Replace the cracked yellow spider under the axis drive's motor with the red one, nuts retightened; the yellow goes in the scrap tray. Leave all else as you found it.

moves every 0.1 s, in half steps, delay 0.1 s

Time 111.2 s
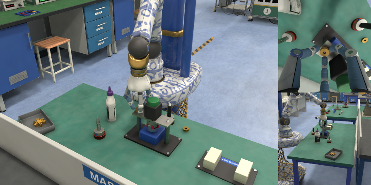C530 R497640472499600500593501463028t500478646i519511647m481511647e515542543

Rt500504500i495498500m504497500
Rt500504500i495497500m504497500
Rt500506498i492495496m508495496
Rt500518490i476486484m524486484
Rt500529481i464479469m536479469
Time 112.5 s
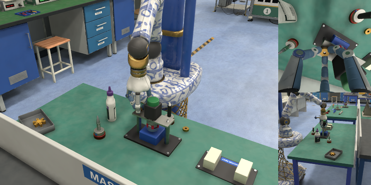C530 R497641472499600500578500438019t500483645i515509646m485509646e516543542

R500498500500514500500
hold
hold
Rt500523487i470483477m530482478
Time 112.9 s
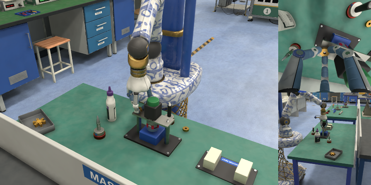C530 R497641472500600500572500431019t500483645i515509646m485509646e516543542

Rt500508496i488493494m511493494
R500496500t500499500i500500501m500500501
Rt500499500i501500500m499501500
R501498502t500499500i501501500m499501500
Rt500499499i501501499m499501499
Rt500497499i502501499m498501499
Rm498501499
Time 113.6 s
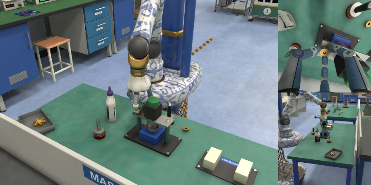C530 R497640472499600500572500431025t500479645i517510647m482511647e516542542

Rt500499500
Rt500500501i502501500
Rt500499501i502501500
Rm499500501
Rt500498501
hold
R500500500500498500500i501501500m499500500
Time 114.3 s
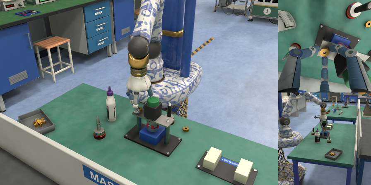C530 R497640472499600500572500431032t500476647i520512646m479512647e516542542

R500500500500486500500
R500500500500472500500
R500500500500466500500
R500500500500464500500
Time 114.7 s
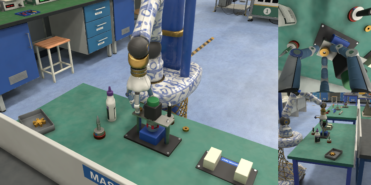C530 R497640472499600500583500444033t500476647i521512646m479512646e515542542

R500500500500464500500
R500500500500466500500
R500500500500480500500
hold
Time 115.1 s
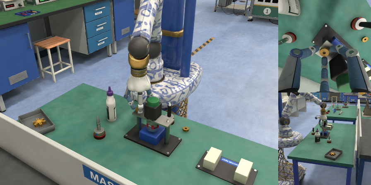C530 R497641472499600500593501463033t500476647i521513646m479512646e514542543

hold
Rt500503500i499499500m502499500
Rt500505500i497498500m504498500
Rt500505500m504498500
Rt500505500i497498500m504498500
